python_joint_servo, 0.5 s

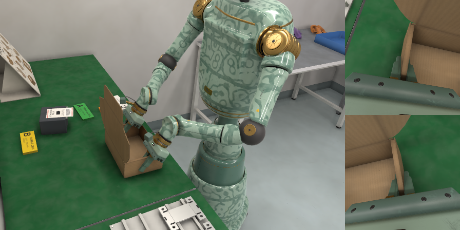R joints 29 17 -56 85 20 -76 80, 514 -99 36, 62 -1 -79, -1 -100 0, 9. L joints 35 26 -64 87 25 -72 83, 517 141 36, 61 0 -79, -2 -100 -1, 9. Torso joints 429. Base. Camera 895 988 880, -43 -73 -54, -88 46 7
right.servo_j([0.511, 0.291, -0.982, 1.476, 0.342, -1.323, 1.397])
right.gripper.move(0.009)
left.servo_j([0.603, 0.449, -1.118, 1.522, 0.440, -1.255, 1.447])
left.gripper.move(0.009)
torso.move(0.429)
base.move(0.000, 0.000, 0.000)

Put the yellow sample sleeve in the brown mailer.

right.servo_j([0.535, 0.263, -0.979, 1.436, 0.349, -1.307, 1.378])
right.gripper.move(0.028)
left.servo_j([0.614, 0.450, -1.111, 1.502, 0.442, -1.228, 1.424])
left.gripper.move(0.028)
